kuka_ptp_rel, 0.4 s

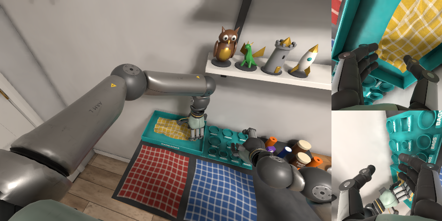R joints 19 43 -29 133 -45 -71 -79, 559 -171 151, 82 8 -57, -58 12 -81, 49, tips 0 -34 145, 23 33 147, 0 33 147, -23 33 147. L joints 92 4 -112 62 -71 10 1, 618 34 43, 2 2 -100, 85 52 3, 54, tips 0 46 145, 23 -26 147, 0 -26 147, -23 -25 146. Torso joints 790. Base. Camera 134 24 651, 69 22 -69, 31 -95 0

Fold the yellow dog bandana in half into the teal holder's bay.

R: GRIP(49.2)
L: PTP_REL {A1 -0.19, A2 -0.14, A3 -0.10, A4 -0.25, A5 0.14, A6 -0.04, A7 -0.06}
L: GRIP(36.5)
L: SET_thumb({thumb_x 0.0, thumb_y -13.1, thumb_z 0.1})
